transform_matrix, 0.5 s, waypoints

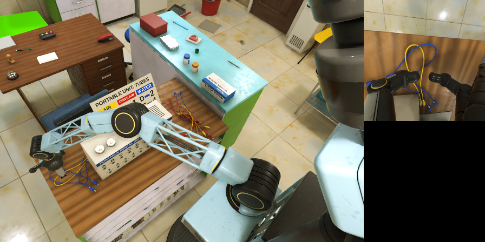R 843 454 82, 12 -2 -99, 99 -6 12, 19, tips 0 -22 158, 30 125 157, 0 20 160, -30 124 157. Base. Camera 78 449 1303, 36 -47 -80, -70 -71 9
matrix: 0.060 0.991 0.122 0.843 0.998 -0.058 -0.016 0.454 -0.008 0.123 -0.992 0.082; gripper: 0.019; thumb: 0.000 -0.022 0.158; index: 0.030 0.125 0.157; middle: 0.000 0.020 0.160; ring: -0.030 0.124 0.157
base: 0.000 0.000 0.000

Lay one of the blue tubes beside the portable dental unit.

matrix: 0.121 0.980 0.161 0.886 0.945 -0.163 0.284 0.465 0.304 0.118 -0.945 0.049; gripper: 0.020; middle: 0.000 0.021 0.161; ring: -0.030 0.125 0.157
